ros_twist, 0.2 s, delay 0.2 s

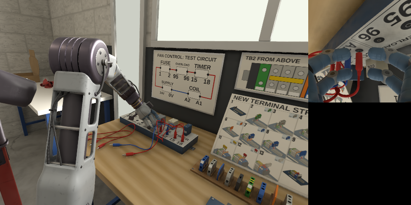R 820 147 867, 44 -50 -75, 76 65 0, 24, tips 18 -20 131, 18 20 131, -18 20 131, -18 -20 131. Base. Camera 247 -312 1246, 72 62 -32, 66 -75 5

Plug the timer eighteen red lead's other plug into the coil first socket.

twist: {linear: {x: 0.001, y: -0.010, z: 0.006}, angular: {x: 0.00, y: 0.00, z: 0.00}}
gripper: {position: 0.021}
thumb: {thumb_x: 0.000, thumb_y: 0.012, thumb_z: 0.000}
index: {index_x: 0.000, index_y: -0.011, index_z: -0.001}
middle: {middle_x: 0.000, middle_y: -0.009, middle_z: 0.001}
ring: {ring_x: 0.000, ring_y: 0.012, ring_z: -0.001}
cmd_vel: {linear: {x: 0.000, y: 0.000}, angular: {z: 0.00}}
